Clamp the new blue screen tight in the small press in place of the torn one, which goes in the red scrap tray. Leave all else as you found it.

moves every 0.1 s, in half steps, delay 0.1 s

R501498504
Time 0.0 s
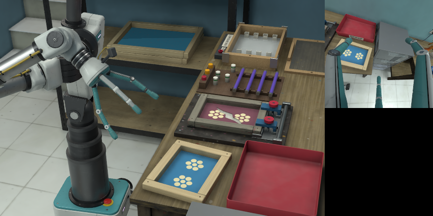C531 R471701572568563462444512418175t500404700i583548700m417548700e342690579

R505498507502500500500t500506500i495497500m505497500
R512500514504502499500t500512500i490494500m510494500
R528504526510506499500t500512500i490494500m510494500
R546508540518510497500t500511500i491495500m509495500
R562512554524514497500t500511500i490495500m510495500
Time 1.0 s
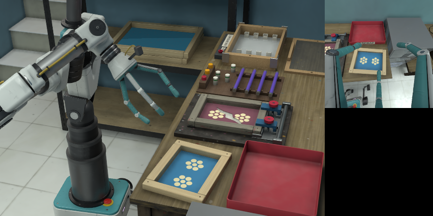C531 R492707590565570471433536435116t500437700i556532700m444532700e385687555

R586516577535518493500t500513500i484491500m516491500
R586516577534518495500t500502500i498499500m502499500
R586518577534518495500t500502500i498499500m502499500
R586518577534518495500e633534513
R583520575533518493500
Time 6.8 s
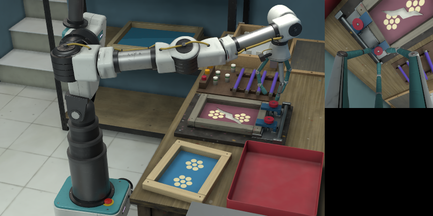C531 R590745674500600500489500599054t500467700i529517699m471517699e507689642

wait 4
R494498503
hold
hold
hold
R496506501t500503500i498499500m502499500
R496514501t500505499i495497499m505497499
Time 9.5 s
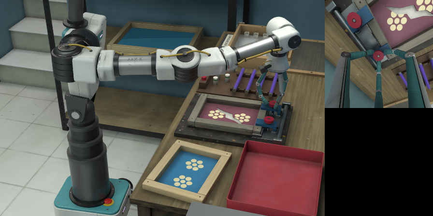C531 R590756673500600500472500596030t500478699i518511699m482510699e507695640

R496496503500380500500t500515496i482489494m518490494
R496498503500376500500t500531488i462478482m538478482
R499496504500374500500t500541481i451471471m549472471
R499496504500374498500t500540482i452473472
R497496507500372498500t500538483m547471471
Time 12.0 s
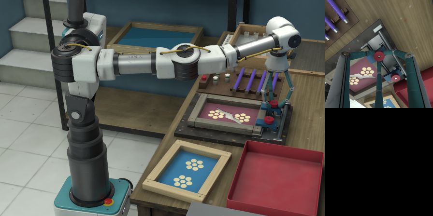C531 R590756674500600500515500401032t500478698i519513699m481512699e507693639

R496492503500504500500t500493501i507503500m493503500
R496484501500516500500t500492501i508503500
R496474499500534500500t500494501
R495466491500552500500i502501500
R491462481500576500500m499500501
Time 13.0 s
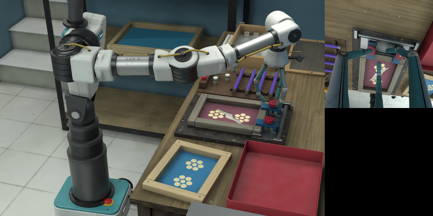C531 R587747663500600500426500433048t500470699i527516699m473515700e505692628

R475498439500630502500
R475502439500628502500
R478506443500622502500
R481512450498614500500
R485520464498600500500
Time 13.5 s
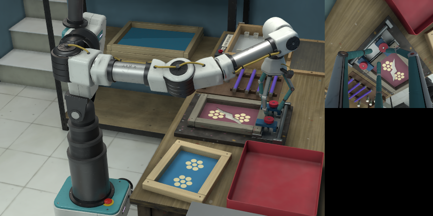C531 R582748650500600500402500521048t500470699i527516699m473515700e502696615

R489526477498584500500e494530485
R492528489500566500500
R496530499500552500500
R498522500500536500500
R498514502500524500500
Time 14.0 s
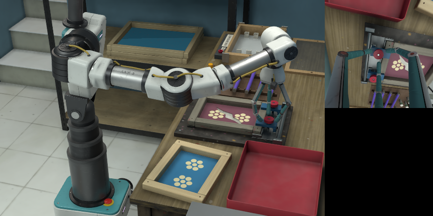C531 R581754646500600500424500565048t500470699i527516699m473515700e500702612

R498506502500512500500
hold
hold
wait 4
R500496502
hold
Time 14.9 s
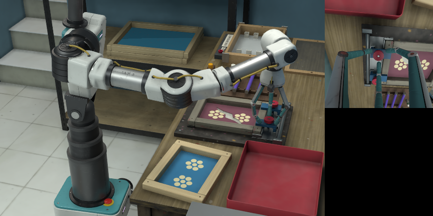C531 R581756646500600500428500569048t500470699i527516699m473515700e500702612

hold
hold
Rt500502501i498499501m503498500
Rt500507501i494496501m508495500
Rt500511500i490494500m510494500
Rt500506498i493495498m507496498
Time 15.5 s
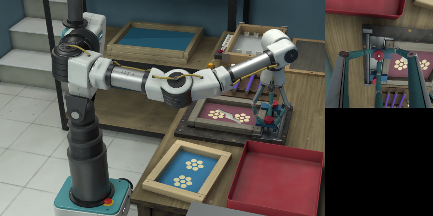C531 R581755646500600500428500569038t500475700i523514700m479512700e500702613

Rt500518494i477487491m523487491
Rt500524491i471483487m531482486
R496496503500496500500t500526491i468481486m533480485
R496496503500478500500t500527490i467480484m534479483
R496496503500452500500i467480484m534478483
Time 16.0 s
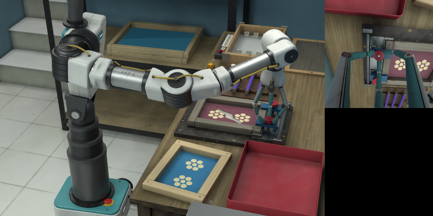C531 R581756647500600500426500568027t500480698i517511698m483510699e500702612

R498496502500420500500i468480485m534479483
R498496502500394500500
R498496502500380500500
R498496502500376498500
R498496502500374498500i469478485
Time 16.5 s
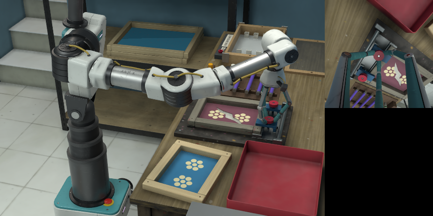C531 R581756646499600500400499506026t500480698i516511698m483510699e500701612

R498496502500374500500
R499496504500374500500
R499496504500374500500
R498496502500372498500
R498496502500372500500t500530488i464475481m539476480
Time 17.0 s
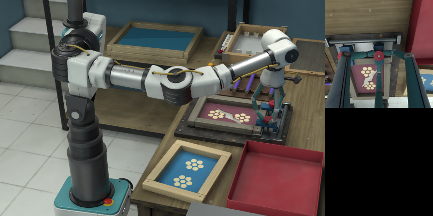C531 R581756646500600500437500423026t500481698i516511698m483510699e500699611

R498496502500372500500t500526490i469478484m534478483
R499496504500374500500i470478485
R497496505500374500500t500527490e500504502
R497496505500376500500i469477484
R497496505500392500500
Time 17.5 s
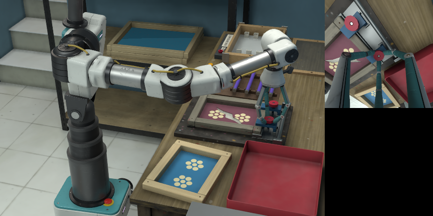C531 R581756646500600500527500404026t500480698i516511698m483510699e500698611

R499496504502414500500
R497496505502446500500t500531488i464474481m539475479
Rt500535486i460472477m544472475
Rt500538483i456469473m548470471
hold
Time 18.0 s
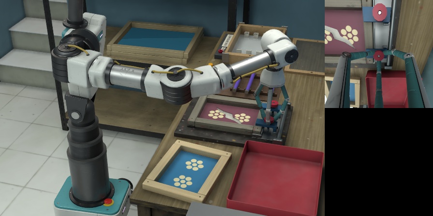C531 R581756646500600500569500428026t500481698i516511698m483510699e500698611

Rm547470471
Rt500529489i466476482m536476481
R499496504500496500500t500510497i488491496m513491496
R499496504500490500500t500499500i501500500m500500501
R499496504500488500500t500499500i501500500m499501500
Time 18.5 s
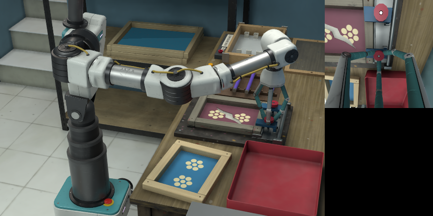C531 R581755646500600500572500430028t500480698i517512699m482511699e500698611

R496498503500490500500t500498500i502500500m500501499
R498498502500492500500t500498500i502500500m500501499
Rt500494500i506502500m495503500
R498492502500500500500t500488501i513505500m488507500
R496484503500504500500t500483501i516508500m485508500
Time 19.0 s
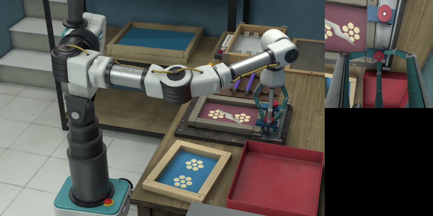C531 R581755647500600500575500434044t500472698i524515699m475515699e500698611

R494474503500510500500t500481501i516508500m484509500
R491466505500518500500t500482501i514508501m486508501
R480466513500530500500t500489500m490505500
R467470523500542500500i505503500
R454480533502554502500t500499500
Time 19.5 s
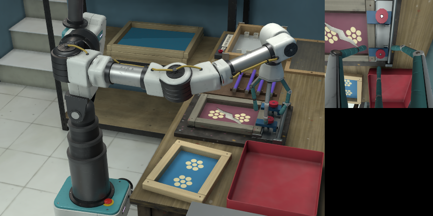C531 R579749648500600500563500423089t500449699i543525700m456525699e500696609

R443488538502564502500
R434496544502568502500e485508468
R432498546502570500500e483494464
R430500548502572502500e483490468
R430502548502572502500
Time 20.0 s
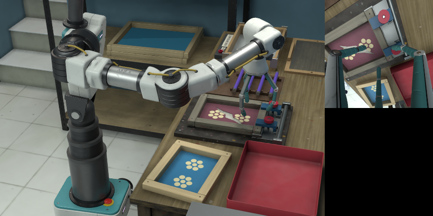C531 R565748657501600502518502402090t500448699i544526699m455525699e496696602

R430506548502568502500
R434510544502560502500
R439512541502548502500
R449514536502536502500
R462512528502524502500
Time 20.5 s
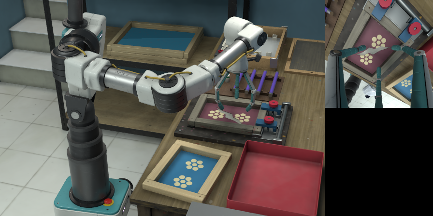C531 R552751666502600503476503403090t500448699i544526699m455525699e494699599

R474510518500516502500
R485506510
hold
hold
hold
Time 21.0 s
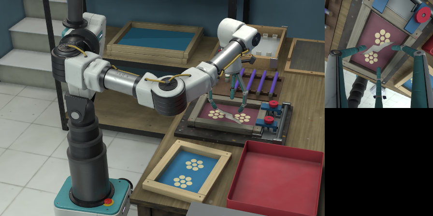C531 R548753668501600503469503405090t500448699i544526699m455525699e494700599

hold
Rt500480500i518510500m482511500
Ri515508501m486509501
Ri513507501m488508501
Ri509505501m492505501
Ri508505501m492505501
Ri509505500m491505500
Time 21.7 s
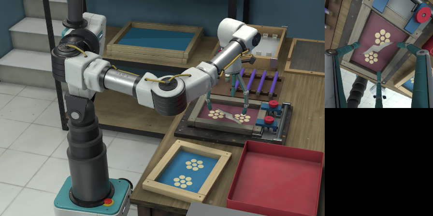C531 R548753668501600503469503405133t500429699i564537701m436537701e494700599

Ri509505500m491505500
Ri509505499m491505499
Ri508505499m492504499
Ri508505499m492504499
Ri507504499m493504499
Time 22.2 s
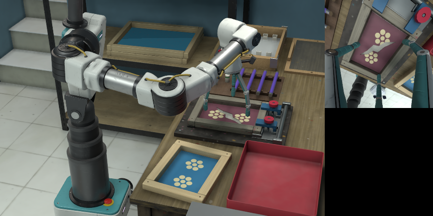C531 R548753668501600503469503405154t500429699i578545700m423545700e494700599

Ri506503499m494503499
hold
hold
R498506502
R499514504
R498528502
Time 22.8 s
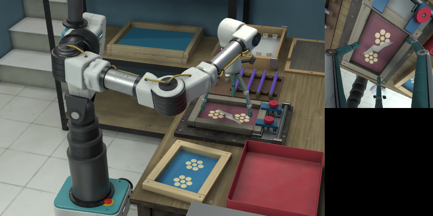C531 R548754669501600503469503405165t500429699i585549699m415549699e494701598

R498538502
R498542502
R498540502
R498530502
R498520502
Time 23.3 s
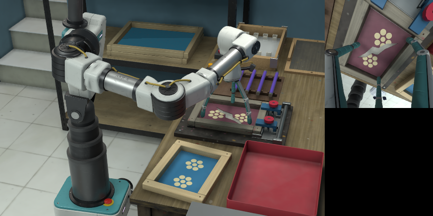C531 R548762668501600503469503405165t500429699i585549699m415549699e493705598

R498512502
hold
hold
hold
Rt500490501i509505496m492505497
Ri520512490m481512490
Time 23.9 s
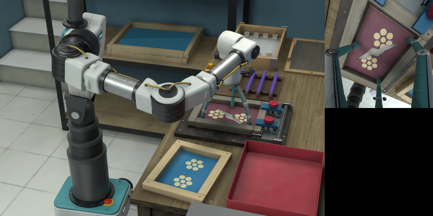C531 R548764669501600503469503405166t500428700i585549699m415549699e493706598

Rt500490500i518511490m482511490
Rt500488499
Rt500485497i514510489m485510489
Rt500481496i517513487m480514485
Rt500475493i519516485m480516485
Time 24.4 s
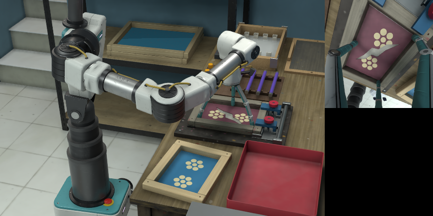C531 R548764669501600504469504405175t500421702i597555693m403554693e493706598

Rt500473491i519517484m481517484
Rt500473491i519518484m482518484
Ri518519484m482519484
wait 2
R495496505
R487496506
R475496510
R465496513
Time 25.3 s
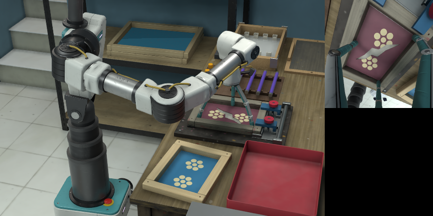C531 R548764669501600504469504405175t500421702i597555693m403555693e492707597

R460496516
R456494516
R456488516
R458478516
R465460511
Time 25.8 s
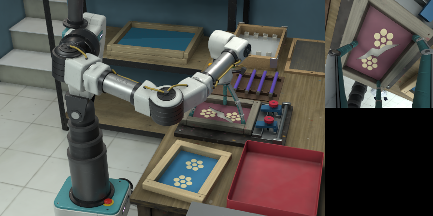C531 R538763672501600503469503405175t500421702i597555693m403555693e491707595

R473440506e496462488
R481426497e493444483
R487422494502500500500e494442487
R493434493e494452489
R495452495e495464491
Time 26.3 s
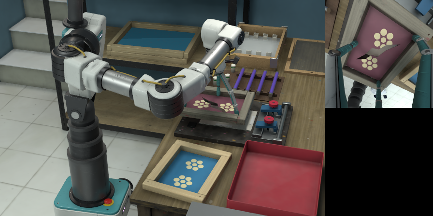C531 R534751671501600503469504405175t500421702i597555693m403555693e491697593

R498470498e497478496
Re497490496
hold
hold
R501496494500506500500
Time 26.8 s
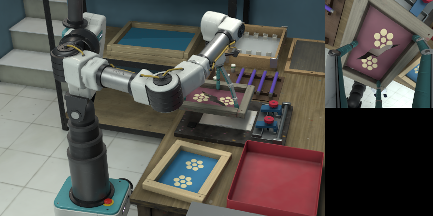C531 R534747671501600504469504405175t500421702i597555693m403555693e491694593

R505494481500512500500
R510494460500524500500
R516494443500536500500
R523494424500548500500
R528494411500554500500
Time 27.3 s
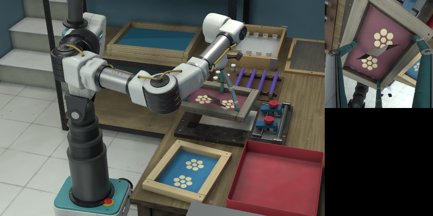C531 R537746661502600503451504413175t500421702i597555693m403555693e487694588

R529492405500558498500
R529492403500560498500
R529492403500560498500
R531492403500560500500
R531494403500558500500
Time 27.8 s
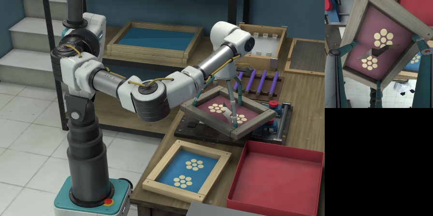C531 R544746642503600503420504440175t500421702i597555693m403555693e479694579

R531492403500558500500
R529492403500558500500
R531492403500558498500
R534496400500556498500
R538500400500552498500
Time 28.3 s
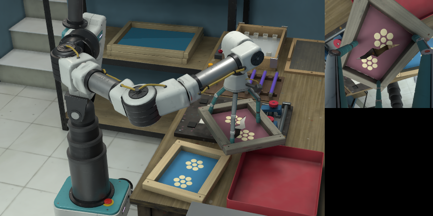C531 R551746620504600502402504481175t500421702i597555693m403555693e473693574

R544504395500546500500
R549508392500540500500
R553512389498536498500
R555514391498534498500
R550512398498530498500
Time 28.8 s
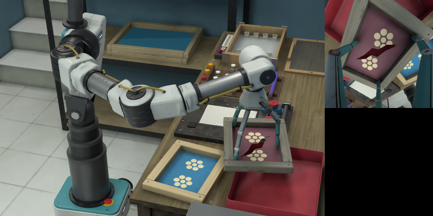C531 R562749595504600501401503514175t500421702i597555693m403555693e474693575

R544508411498526498500
R533504435498520498500
R522500456498514498500
R511496478
hold
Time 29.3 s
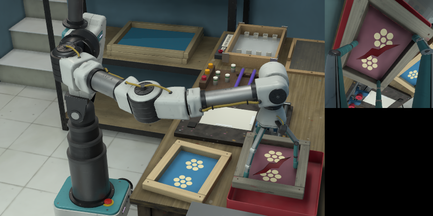C531 R571752579503600500405503531175t500421702i597555693m403555693e479692579

hold
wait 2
R499494504500500498500
R499498504
R499506504500500500500
R497520505
